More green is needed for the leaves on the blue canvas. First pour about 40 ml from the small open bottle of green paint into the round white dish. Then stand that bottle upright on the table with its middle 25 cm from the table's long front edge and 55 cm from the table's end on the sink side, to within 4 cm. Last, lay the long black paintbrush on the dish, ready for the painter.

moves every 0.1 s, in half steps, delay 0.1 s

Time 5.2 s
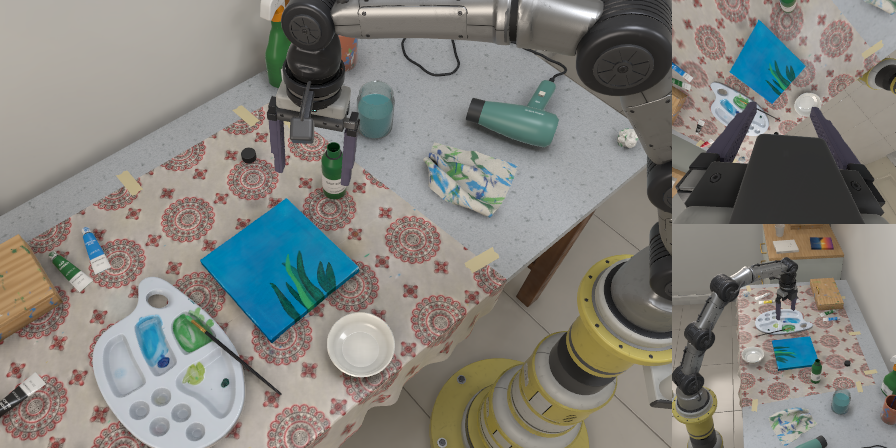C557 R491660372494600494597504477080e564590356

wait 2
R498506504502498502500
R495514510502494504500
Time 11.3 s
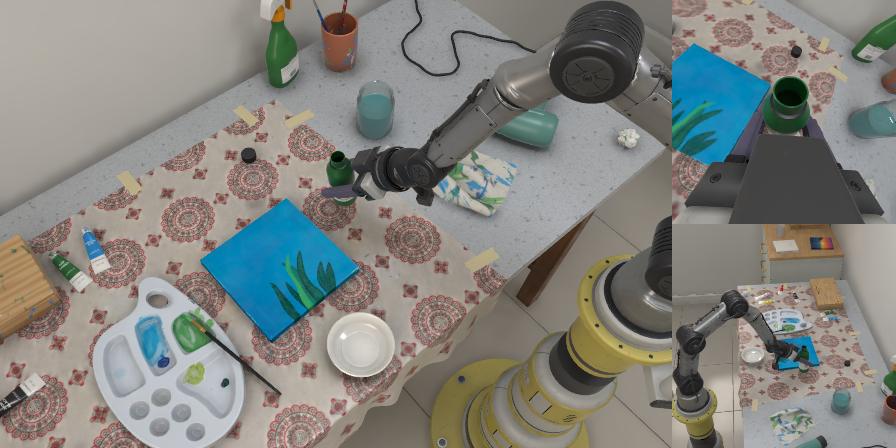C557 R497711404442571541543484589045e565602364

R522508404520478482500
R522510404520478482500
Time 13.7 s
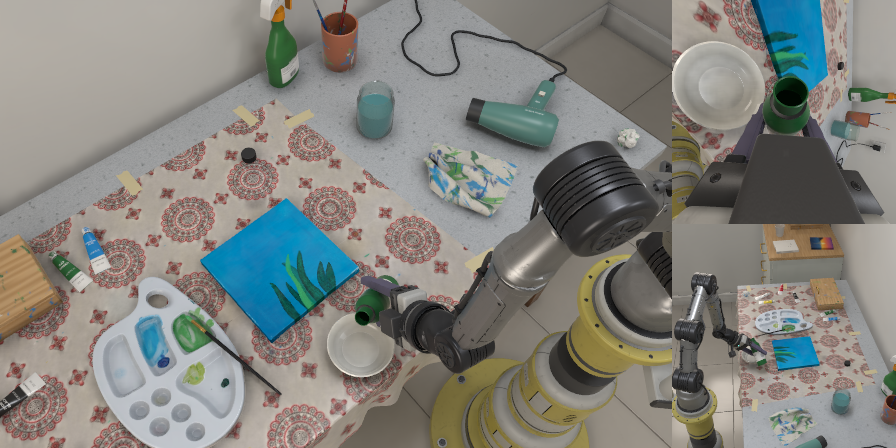C557 R511718354457567561487429569045e553605321

R509508513532500483500
R507506511532500485500
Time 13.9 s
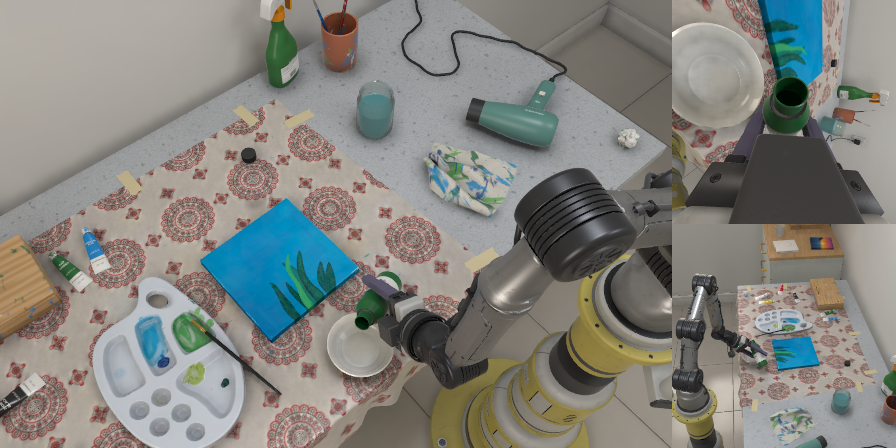C557 R512719355461561569482421559045e550609318

R505502509532500485500
R505498509534500483500
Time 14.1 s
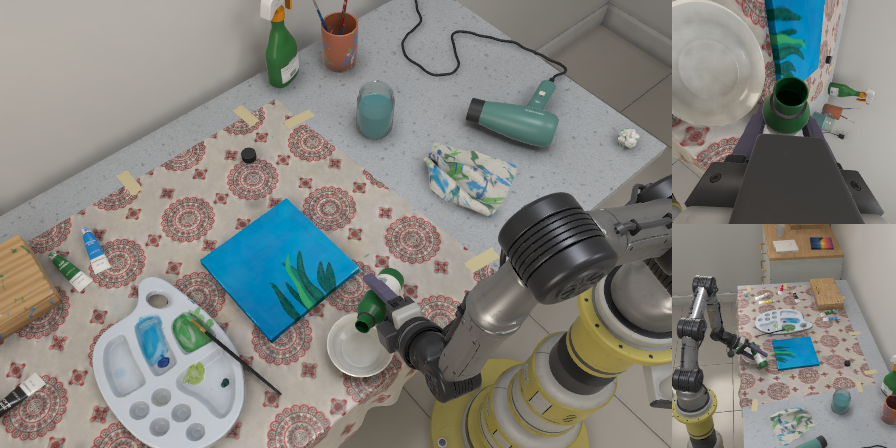C557 R513720357464554576477416549045e547614314

R503492506534500483500
R502486502532500485500
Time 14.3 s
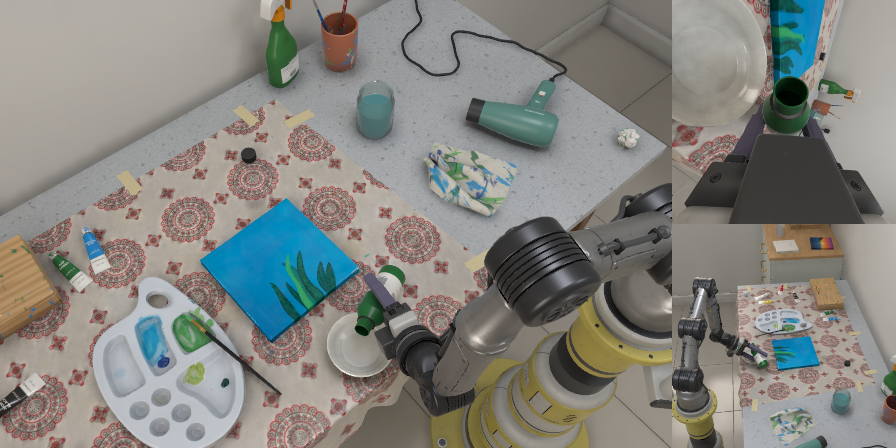C557 R513720358468547582472412539045e545618311

R500482502529500487500
R498480500525498488500
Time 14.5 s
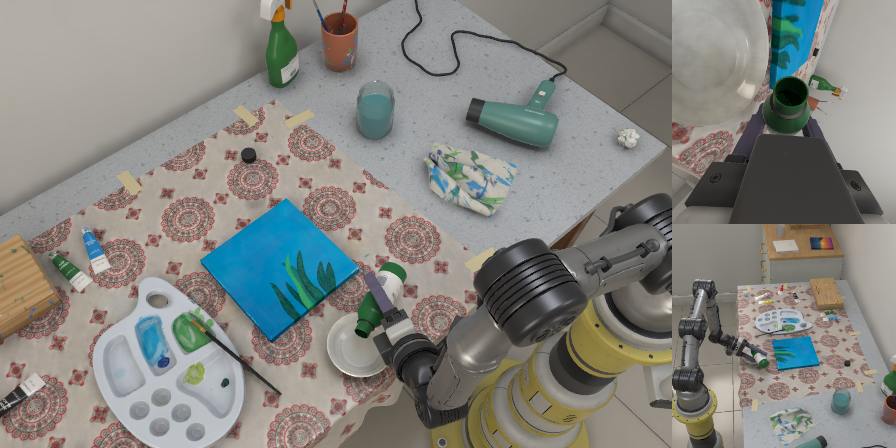C557 R514718358470538588466410528045e543622308

R500482500521498490500
R500490500513500493500
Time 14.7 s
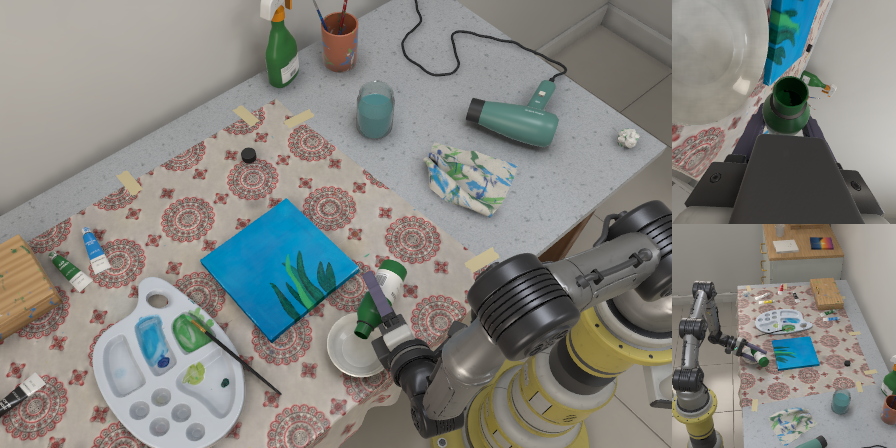C557 R513716358471530591462409518045e542625306

hold
hold
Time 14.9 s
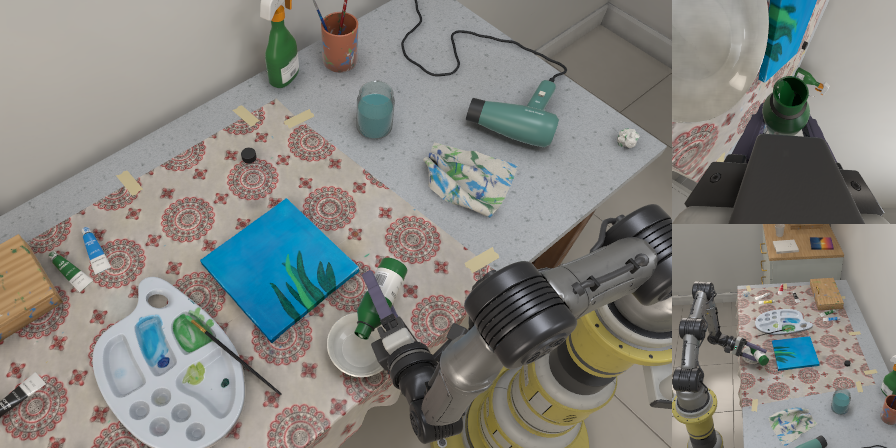C557 R514715358472526592459410513045e541626306

hold
hold
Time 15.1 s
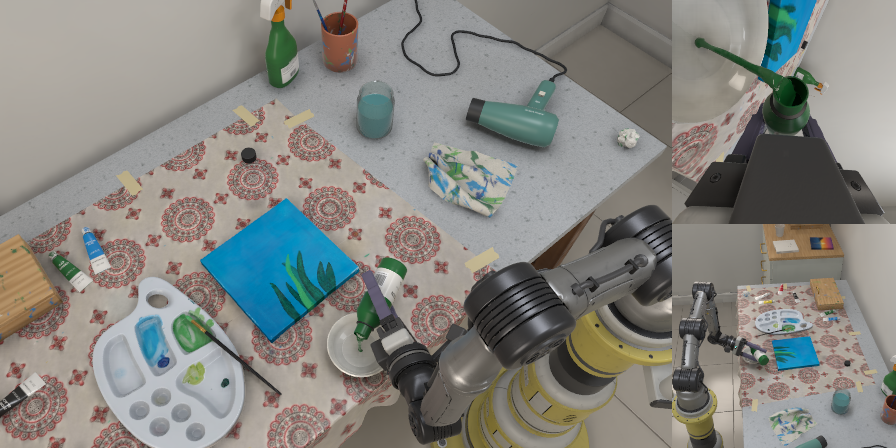C557 R513715358472526592459410513045e541626306

hold
hold
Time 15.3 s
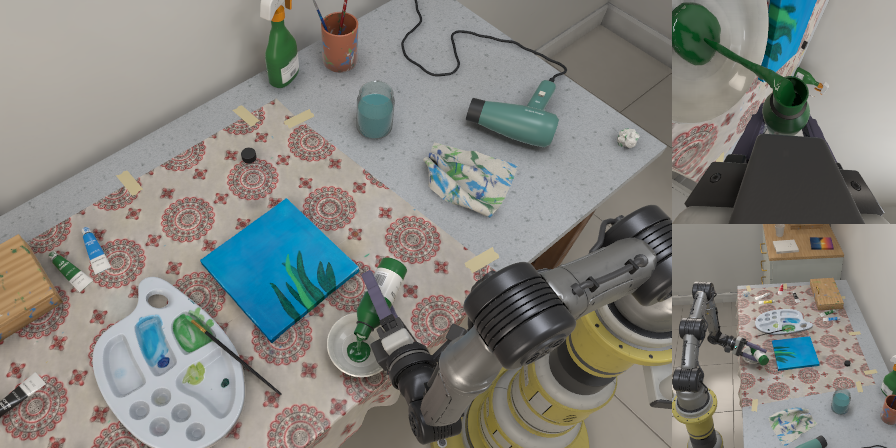C557 R513715358472526592459410513045e541626306

hold
hold
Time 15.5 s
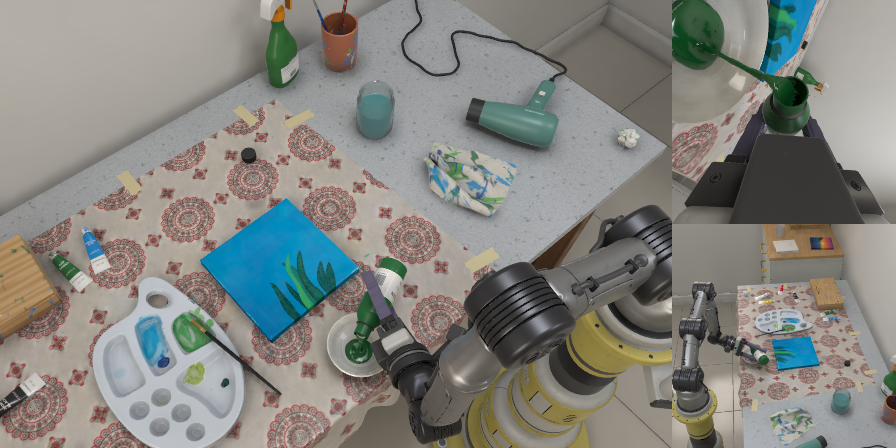C557 R513715358472526592459410513045e541626306

hold
hold
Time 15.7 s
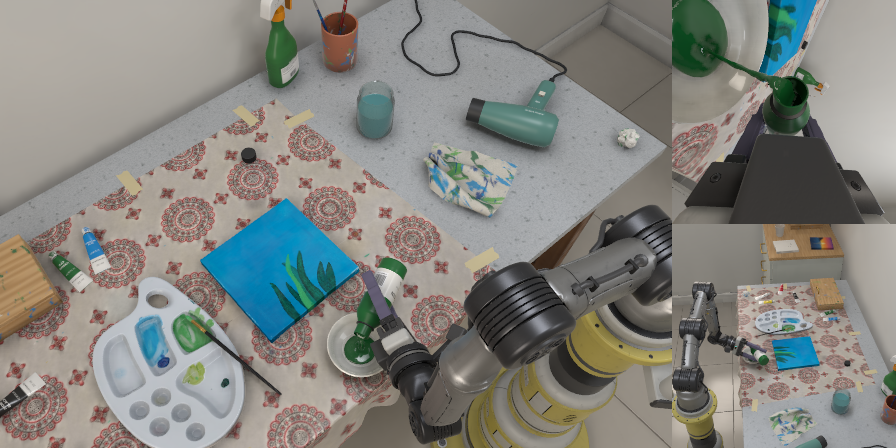C557 R513715358472526592459410513045e541626306

R500498500502500500500
R500496500504500498500
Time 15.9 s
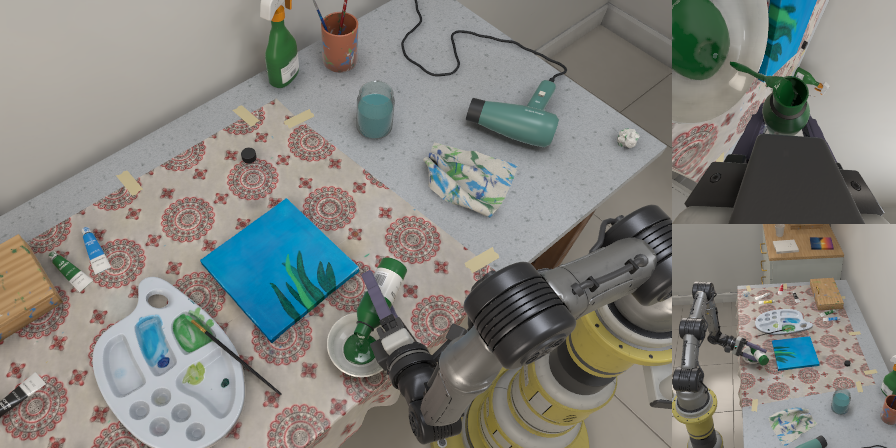C557 R513715358472526592459410513045e541626306

R500496500504500496500
R500494498504500496500
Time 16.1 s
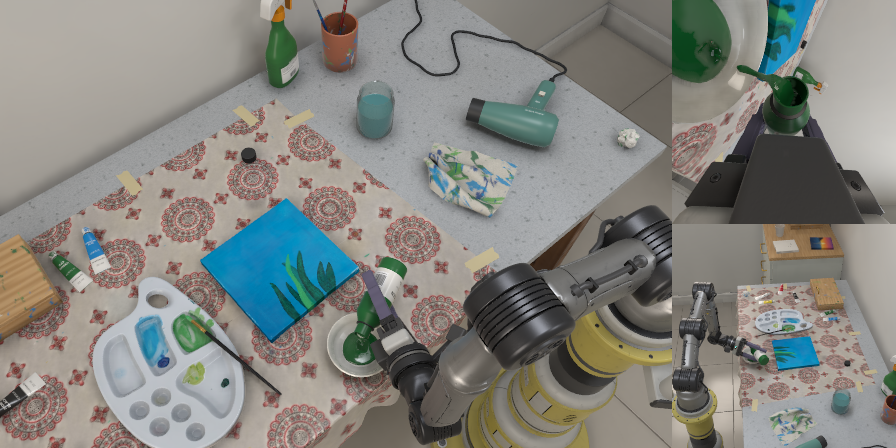C557 R513714358472525593459410512045e541627305

R500494498506500499500
R498496500506500499500
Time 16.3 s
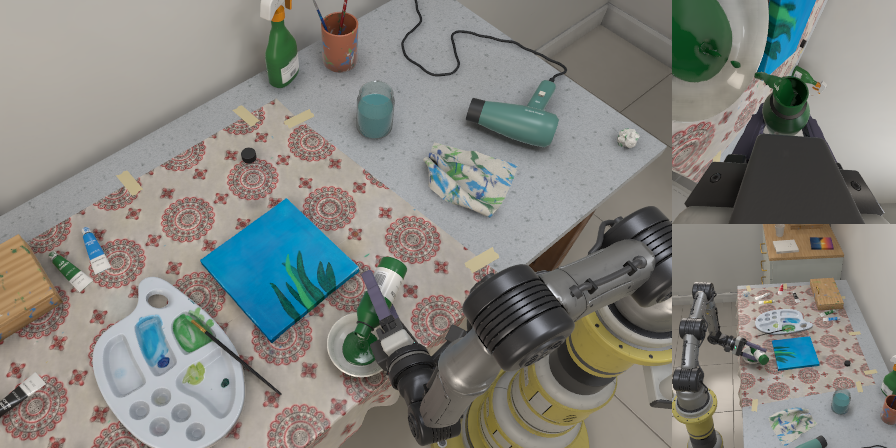C557 R514714358473524593458410511045e541627305

R500498500
hold
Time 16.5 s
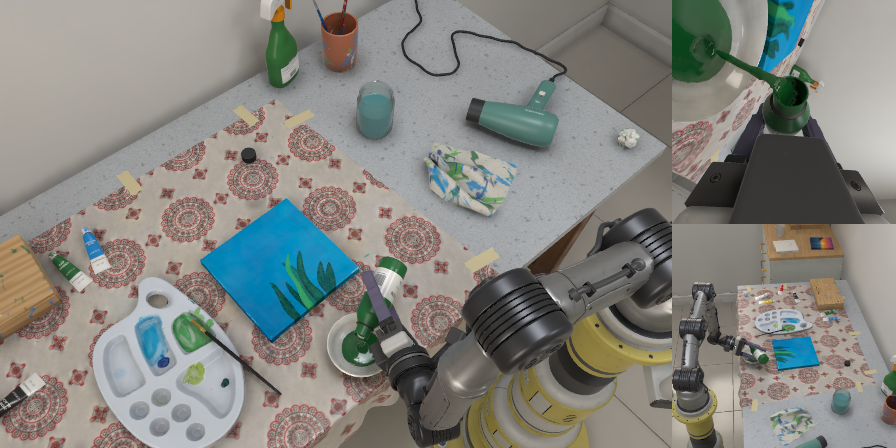C557 R513713358473522594457410508045e541628305

hold
hold
